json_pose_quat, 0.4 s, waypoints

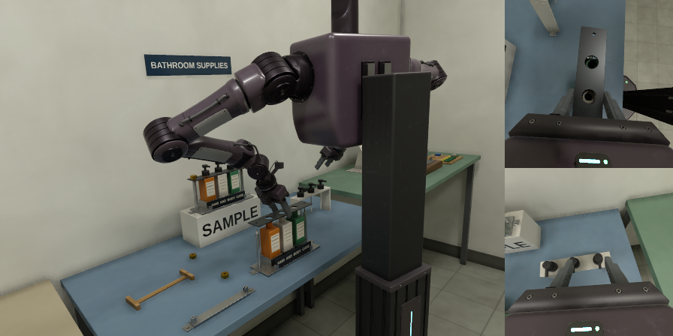R 505 -319 245, 64 9 -77, 14 -99 0, 60. L 296 66 172, 10 -46 -88, -98 -21 0, 53. Base. Camera -617 687 589, 85 -48 -22, -50 -86 -7
{"right": {"position": [0.505, -0.319, 0.245], "rotation": [0.023, -0.937, -0.065, -0.342], "gripper": 0.060}, "left": {"position": [0.296, 0.066, 0.172], "rotation": [0.152, 0.755, -0.609, 0.189], "gripper": 0.053}, "base": [0.000, 0.000, 0.000]}

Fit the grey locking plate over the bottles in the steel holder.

{"left": {"position": [0.295, 0.065, 0.159], "rotation": [0.156, 0.752, -0.612, 0.191], "gripper": 0.048}}
